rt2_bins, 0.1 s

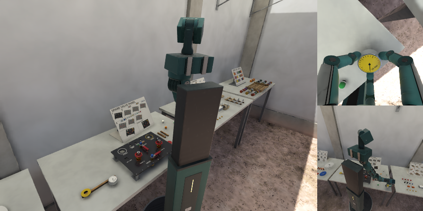R 307 -378 53, 0 0 -100, -85 -52 0, 48, tips 0 -32 152, 26 15 152, -29 17 152. Base. Camera -727 491 899, 83 -38 -42, -40 -92 4

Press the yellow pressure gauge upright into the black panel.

0 131 145 133 128 128 123 198 128 128 128 128 128 128 128 128 128 128 128 128
